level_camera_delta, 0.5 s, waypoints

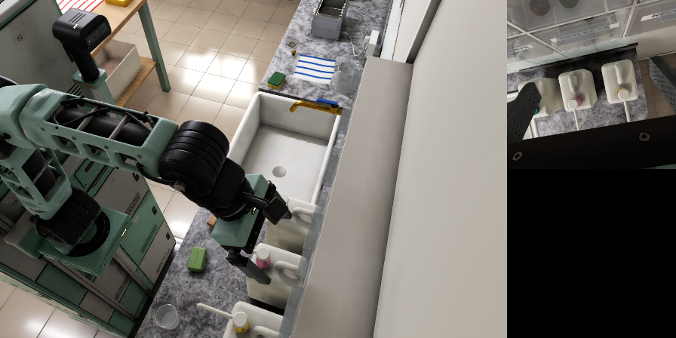R 24 558 229, 47 86 -17, -34 0 -94, 110. Camera 2137, -1 83 56, 100 2 0

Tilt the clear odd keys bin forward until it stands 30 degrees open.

R543525488499500499473
